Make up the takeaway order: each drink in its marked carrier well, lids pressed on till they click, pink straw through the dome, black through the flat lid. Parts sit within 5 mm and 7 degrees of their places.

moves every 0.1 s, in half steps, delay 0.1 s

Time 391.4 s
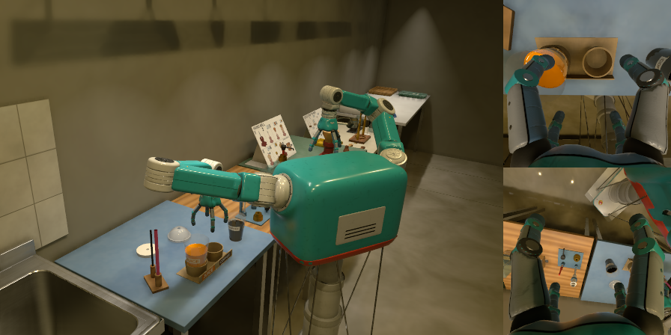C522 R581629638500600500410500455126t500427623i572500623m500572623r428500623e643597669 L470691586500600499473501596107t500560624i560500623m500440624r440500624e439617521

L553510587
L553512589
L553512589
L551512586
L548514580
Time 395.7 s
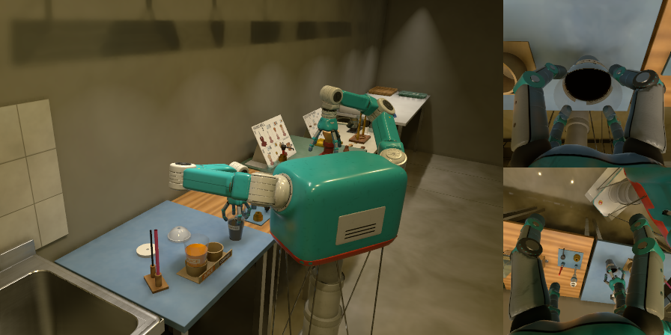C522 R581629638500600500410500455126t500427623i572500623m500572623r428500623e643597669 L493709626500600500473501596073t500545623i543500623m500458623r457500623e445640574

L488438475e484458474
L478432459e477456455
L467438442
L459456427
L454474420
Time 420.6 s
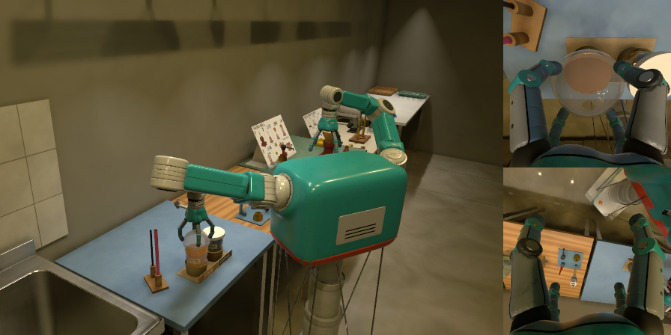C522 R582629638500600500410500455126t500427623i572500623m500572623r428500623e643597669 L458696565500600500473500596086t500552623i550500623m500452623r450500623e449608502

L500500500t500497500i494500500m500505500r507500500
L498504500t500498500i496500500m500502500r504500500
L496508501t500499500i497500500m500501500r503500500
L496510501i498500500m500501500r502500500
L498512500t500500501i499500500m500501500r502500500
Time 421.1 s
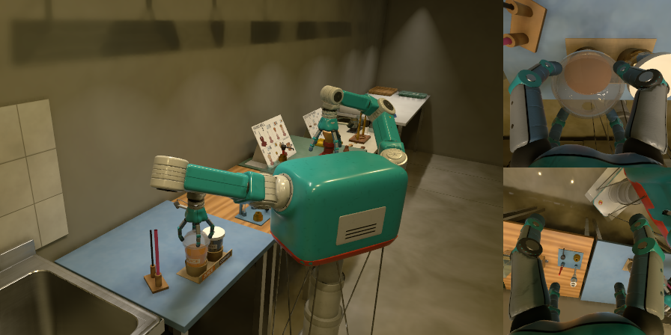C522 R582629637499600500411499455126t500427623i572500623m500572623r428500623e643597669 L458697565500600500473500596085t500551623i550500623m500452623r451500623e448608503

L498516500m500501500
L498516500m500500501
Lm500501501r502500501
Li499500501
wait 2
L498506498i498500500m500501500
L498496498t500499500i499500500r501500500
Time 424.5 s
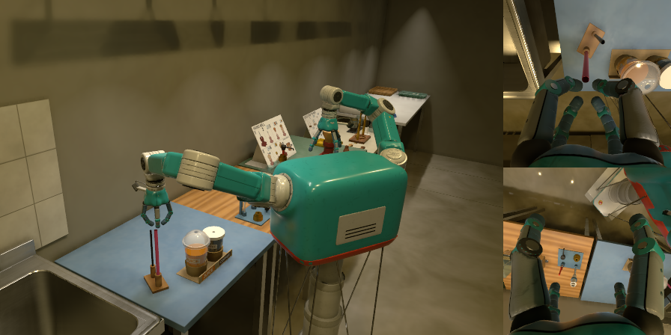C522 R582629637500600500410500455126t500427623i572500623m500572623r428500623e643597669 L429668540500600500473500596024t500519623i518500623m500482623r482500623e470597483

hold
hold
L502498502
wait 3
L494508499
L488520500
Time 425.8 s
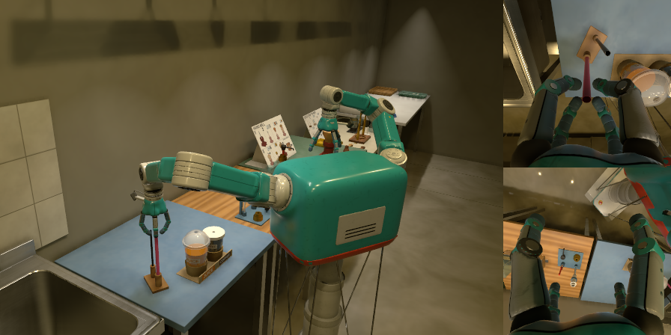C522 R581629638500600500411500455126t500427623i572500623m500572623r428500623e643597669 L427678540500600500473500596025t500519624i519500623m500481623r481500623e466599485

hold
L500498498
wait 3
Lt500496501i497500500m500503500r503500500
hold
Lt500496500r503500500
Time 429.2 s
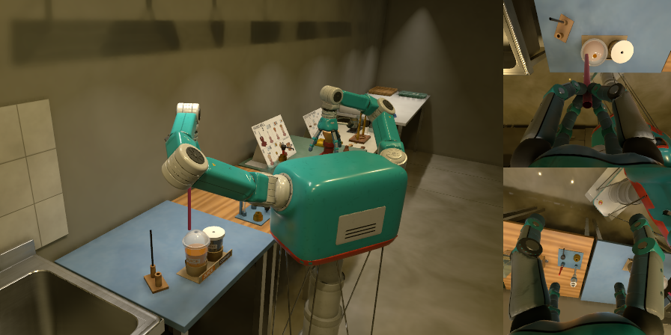C522 R582629638500600500410500455126t500427623i572500623m500572623r428500623e643597669 L455634562500600500473500596007t500510623i510500623m500489623r489500623e460598493

L513504508
L504500501
hold
hold
L500502500
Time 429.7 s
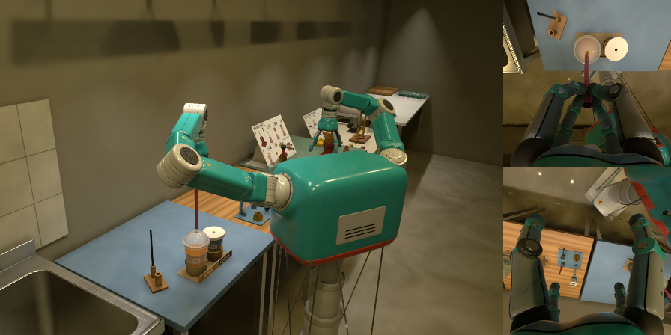C522 R582629637500600500411500455126t500427623i572500623m500572623r428500623e643597669 L458635565500600500473500596007t500510623i510500623m500489623r489500623e457600495

L498506500502500500500
L498508498
L498506500
hold
L500500500
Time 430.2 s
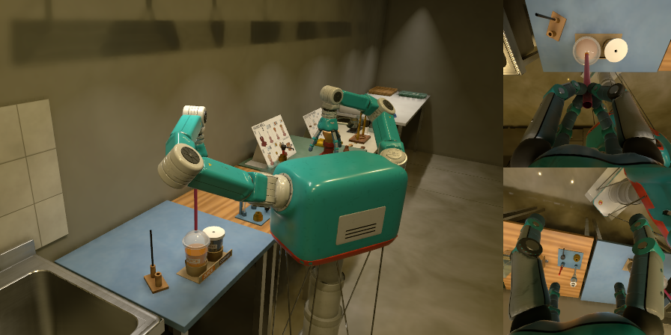C522 R582629637500600500410500455126t500427623i572500623m500572623r428500623e643597669 L458637566500600501473499596007t500510623i510500623m500489623r489500623e458599495

hold
hold
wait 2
L502498498
L504502497
L504504497
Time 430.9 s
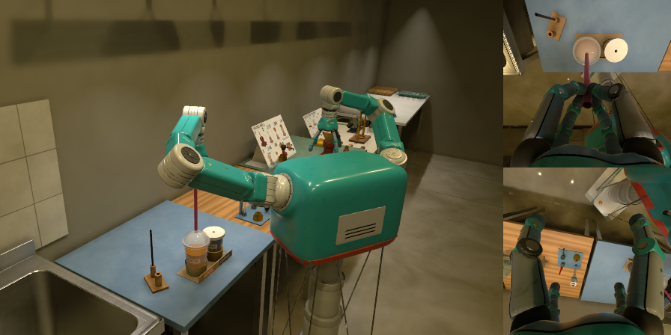C522 R581629638500600500410500455126t500427623i572500623m500572623r428500623e643597669 L458638566500600501473499596007t500510623i510500623m500489623r489500623e458599495

L502506498
L502508498
L502510500
L500506500
hold
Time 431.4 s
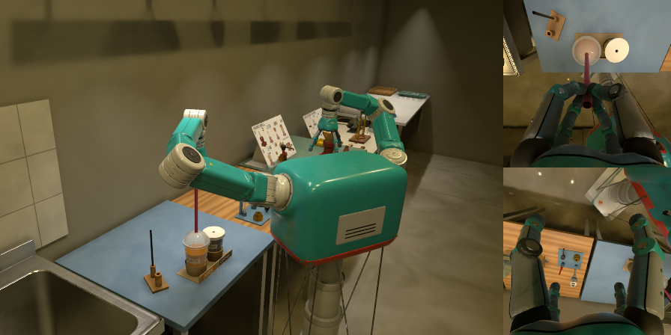C522 R582629637500600500411500455126t500427623i572500623m500572623r428500623e643597669 L458640566500600501473499596007t500510623i510500623m500489623r489500623e459599494

hold
hold
L502514498
L500532500e503504493
L498558500e503504493
L500580500
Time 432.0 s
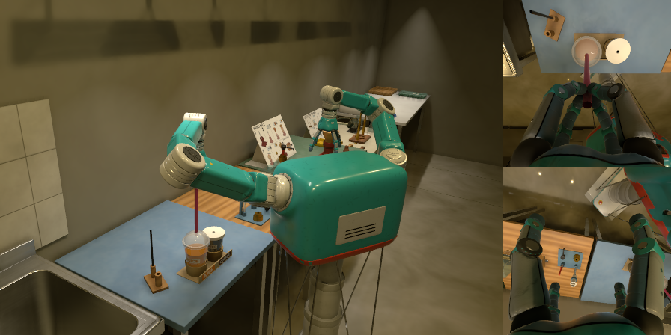C522 R582629637500600500410500455126t500427623i572500623m500572623r428500623e643597669 L458644566500600501473499596007t500510623i510500623m500489623r489500623e459599493

L500592500
L500594500
L500592500
L500586498
L500562498
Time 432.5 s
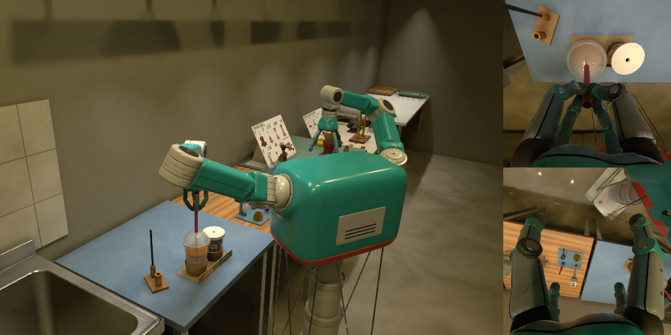C522 R582629637500600500411500455126t500427623i572500623m500572623r428500623e643597669 L458669566501600501473500596007t500510623i510500623m500489623r489500623e457599495

L500536500
L502516500
hold
hold
L500496498
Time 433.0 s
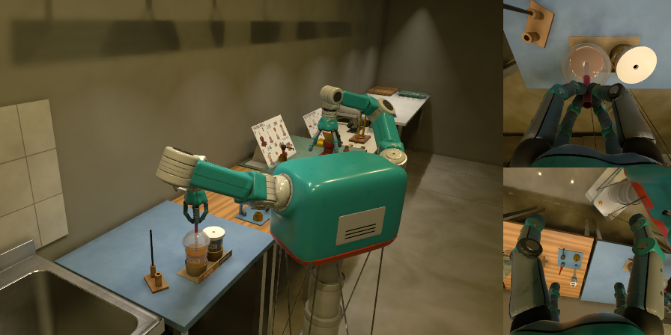C522 R581629638500600500411500455126t500427623i572500623m500572623r428500623e643597669 L458680566501600501473499596007t500510623i510500623m500489623r489500623e455601498

hold
L500498500
L500500502
L500502502
L500502500
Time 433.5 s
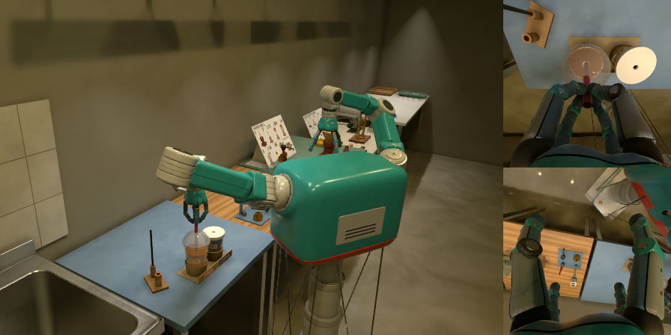C522 R581629638500600500410500455126t500427623i572500623m500572623r428500623e643597669 L458680566501600501473499596007t500510623i510500623m500489623r489500623e455601498

L500504498
L502506498
hold
L500500500
hold
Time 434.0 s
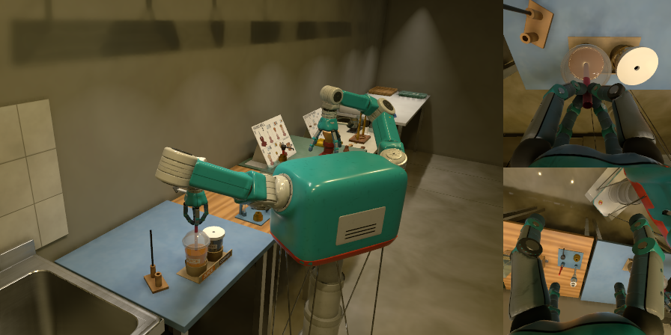C522 R582629637500600500411500455126t500427623i572500623m500572623r428500623e643597669 L458681566501600501473499596007t500510623i510500623m500489623r489500623e454602498

hold
Lt500500501i497500498m500503498r504500498
Lt500500501i499500499m500501499r501500499
Lt500501500i501500500m500499500r499500500
L500498500t500502499i502500500m500498500r498500500
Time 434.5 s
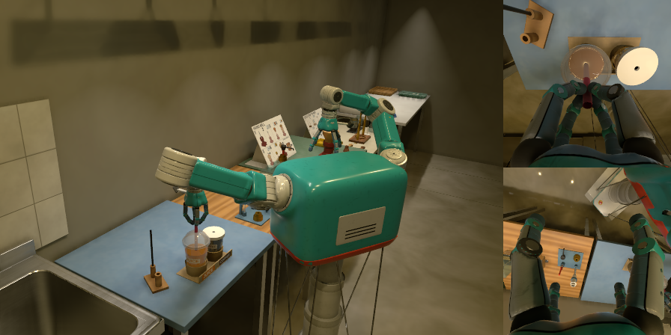C522 R582629637500600500411500455126t500427623i572500623m500572623r428500623e643597669 L458681566500600501473499596008t500511624i510500623m500489623r489500623e454602498

L500496500t500503499i503500500m500497500r497500500
L500490500t500504499i504500500m500495500r496500500
L502480498t500508500i509500500m500492500r492500500
L502468498
L497448496
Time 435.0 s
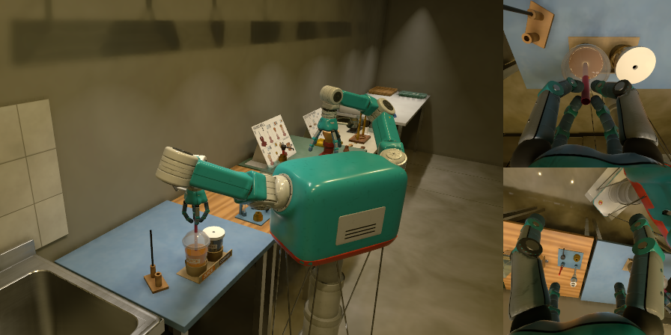C522 R581629638500600500410500455126t500427623i572500623m500572623r428500623e643597669 L458679566501600501473499596022t500518623i517500623m500482623r483500623e455601498

L489434495
L470444488
L451464481e516496482
L430490474
L415512468498500500500
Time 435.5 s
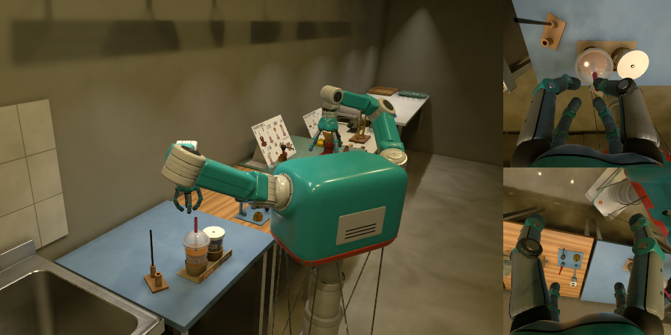C522 R582629637500600500411499455126t500427623i572500623m500572623r428500623e643597669 L449666563501600501473499596027t500520623i521500623m500479623r479500623e460598493

L408520467
L410522466
L419524469
L430522474
L451518481
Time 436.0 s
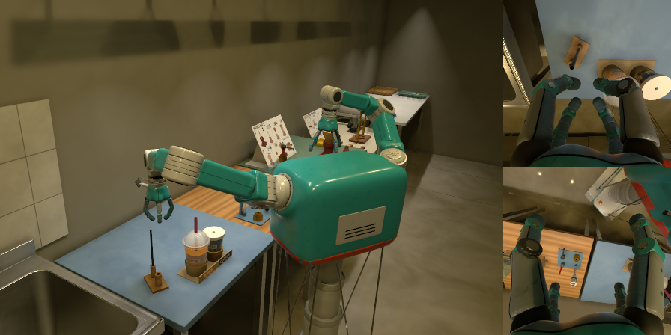C522 R581629637500600500410500455126t500427623i572500623m500572623r428500623e643597669 L426672554501600500473500596027t500520623i521500623m500479623r479500623e459599493

L472514488
L489506495
L498500498
hold
hold
L502510500t500499500r502500500
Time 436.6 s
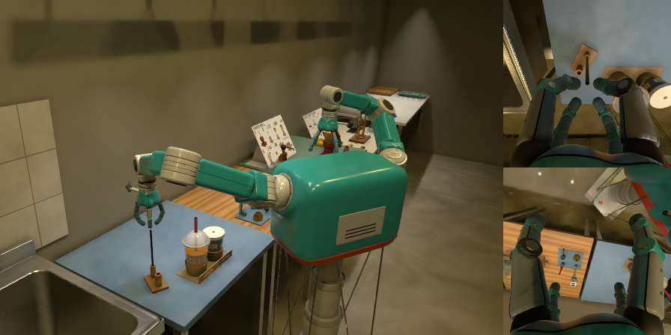C522 R582629638500600500410500455126t500427623i572500623m500572623r428500623e643597669 L420675552500600500473500596027t500520623i521500623m500479623r479500623e458600495

L502524500t500495498i494500498m500506498r507500497
L502540498t500497500i498500500m500502500r503500500
L502550498t500498499i497500499m500503499r503500499
L502544500t500495498i493500497m500507497r508500497
L502528500t500499500i500500501m500500501r501500500
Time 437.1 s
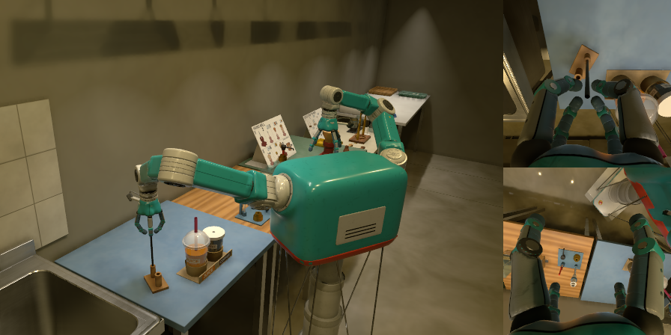C522 R581629637500600500411500455126t500427623i572500623m500572623r428500623e643597669 L420685552500600500473500596020t500517622i517500622m500483622r484500622e456601496

L502512500t500497499i495500499m500505499r505500498
Lt500503501i503500502m500497502r496500502
Lt500503501r496500502
hold
Lt500496501i497500500m500503500r503500500
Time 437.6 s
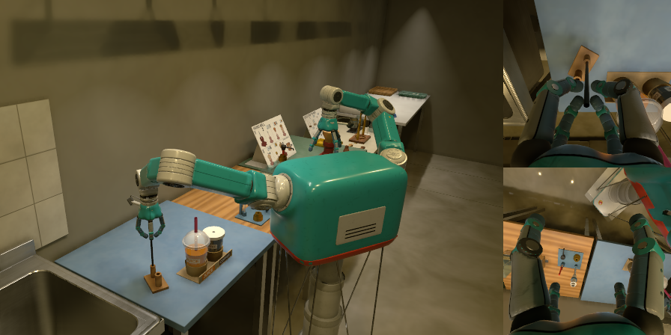C522 R581629637500600500411500455126t500427623i572500623m500572623r428500623e643597669 L420688552500600500473500596020t500517622i516500622m500484622r484500622e454602497

Lt500496501i497500500r503500500
Lt500496501i497500500m500504499r504500500
Lt500496500i496500499m500505498r504500499
Lt500496500i496500499m500505498r505500498
Lt500495500i496500499r505500498
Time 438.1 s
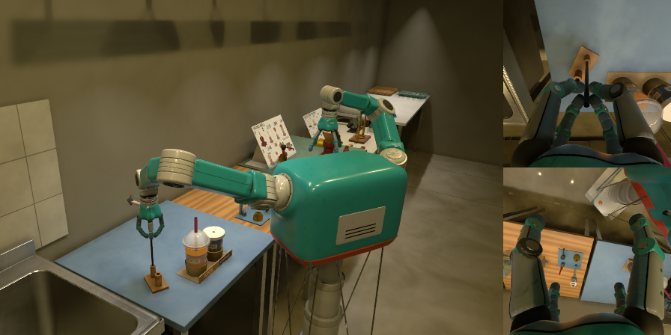C522 R581629638500600500411500455126t500427623i572500623m500572623r428500623e643597669 L420688552500600500473500596009t500511623i513500622m500488621r488500622e454602497

Lt500496500i496500499m500504499r505500499
Li496500499m500504499r504500499
Lt500496498i495500498r505500498
Lt500495498i495500498m500504499r505500498
Lt500494497m500505498
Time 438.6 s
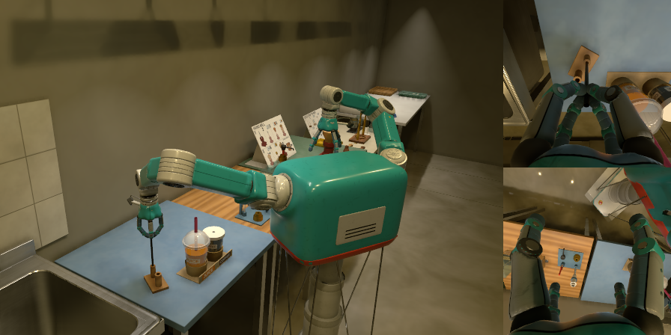C522 R581629638500600500411500455126t500427623i572500623m500572623r428500623e643597669 L420688552500600500473500596003t500508624i509500622m500491621r492500621e454602497

Lt500494497
hold
L500496498t500494496r505500497
L500484498
L500468500
L500442500
L503420504e516492484
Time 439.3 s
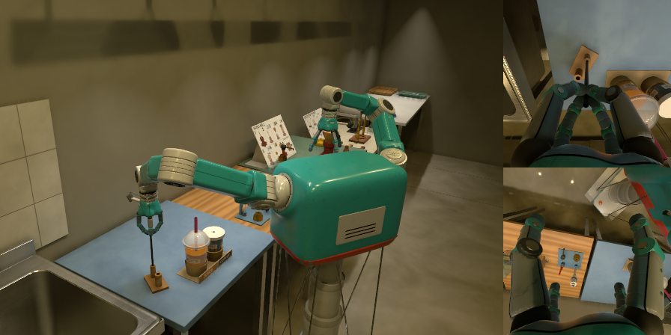C522 R581629638500600500411500455126t500427623i572500623m500572623r428500623e643597669 L420683552500600500473500596002t500507623i509500622m500491621r493500621e455601496

L505418520
L510426539
L518448566
L527468587
L535476592
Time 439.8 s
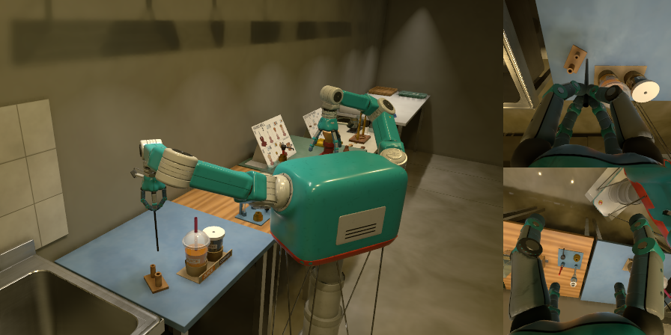C522 R582629637500600500410500455126t500427623i572500623m500572623r428500623e643597669 L423665564500600500473500596002t500507623i509500622m500491621r493500621e454602497

L547478588
L562478578
L574478568
L583478555
L591478539
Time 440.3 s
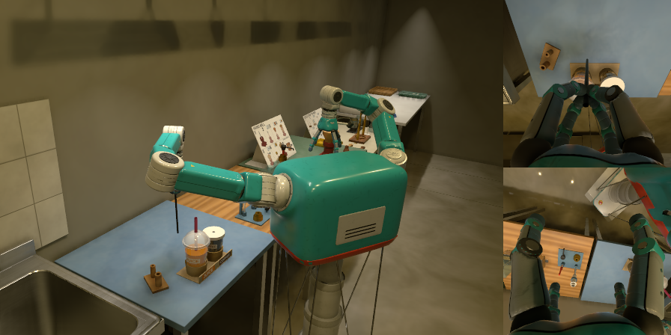C522 R581629638500600500410500455126t500427623i572500623m500572623r428500623e643597669 L439660586500600500473500596002t500507623i509500622m500491621r493500621e443611512

L598482522500500500500
L600486510
L595490500
L584496492500500500500
L561502491
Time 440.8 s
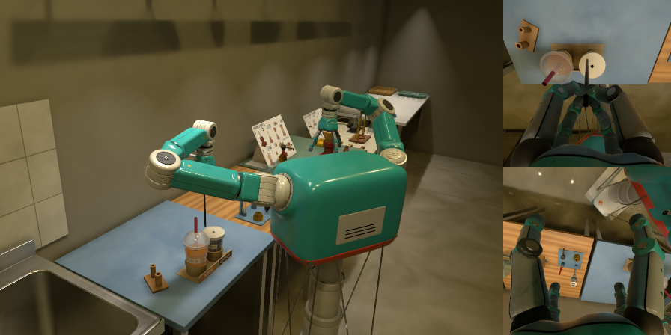C522 R581629638500600500410500455126t500427623i572500623m500572623r428500623e643597669 L465656590500600500474500596002t500507623i509500622m500491621r493500621e439614523

L537504493e499496510
L518504495
hold
hold
hold
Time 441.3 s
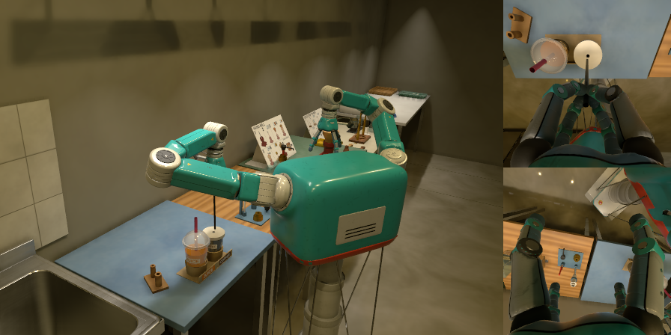C522 R581629638500600500411500455126t500427623i572500623m500572623r428500623e643597669 L472657589500600500474500596002t500507623i509500622m500491621r493500621e439613526

L500502500502500502500
L500508502
L502510502503500504500
L502508502
L500504500500500502500
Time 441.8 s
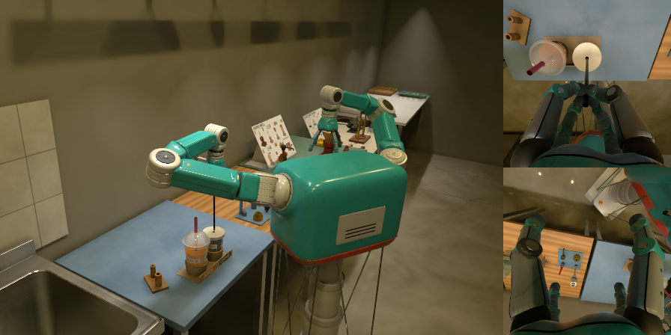C522 R581629638500600500411500455126t500427623i572500623m500572623r428500623e643597669 L472660590498600501474498596002t500507623i509500622m500491621r493500621e439614526

L500500500500500502500
hold
hold
L502498498
L502502498
L499506496
